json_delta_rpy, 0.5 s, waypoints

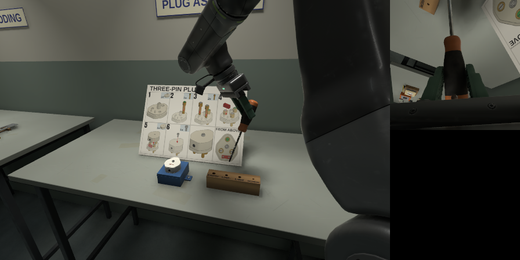R 511 156 220, 8 -52 -85, 87 46 -20, 33. Base. Camera -97 169 417, 89 23 -39, 24 -97 -3

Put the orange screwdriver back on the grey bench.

{"arm": {"position": {"x": 98.5, "y": -137.3, "z": -67.1}, "rotation": {"roll": 20.9, "pitch": 14.8, "yaw": -15.3}, "grip": 0.21}, "base": {"forward": -0.1, "left": 0.1, "turn_left": 0.0}}
